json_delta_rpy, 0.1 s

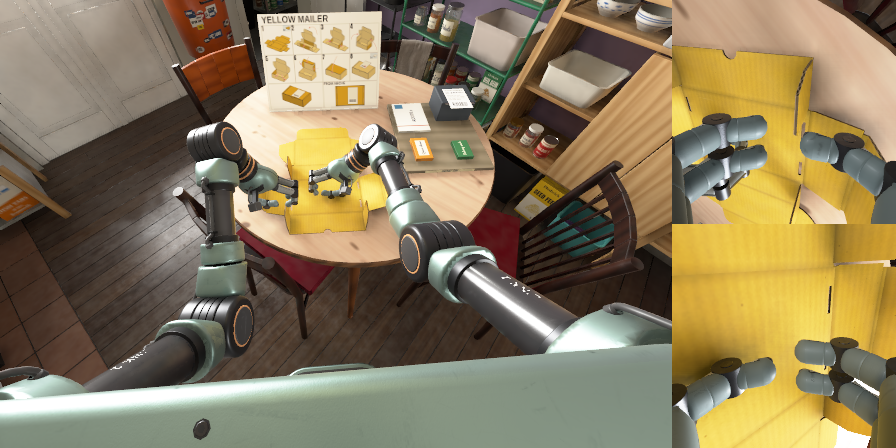R 629 8 782, 1 65 -76, 0 76 65, 12, tips 0 -14 127, 12 15 130, -12 15 130. L 546 96 849, 11 -37 -92, 5 93 -37, 22, tips 0 20 130, 12 -19 131, -12 -19 130. Base. Camera 117 -5 1395, 55 -4 -84, -8 -100 0

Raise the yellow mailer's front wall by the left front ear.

{"right": {"grip": 0.21}, "left": {"position": {"x": -2.3, "y": -1.3, "z": -11.2}, "rotation": {"roll": 0.1, "pitch": 0.3, "yaw": 0.1}}}
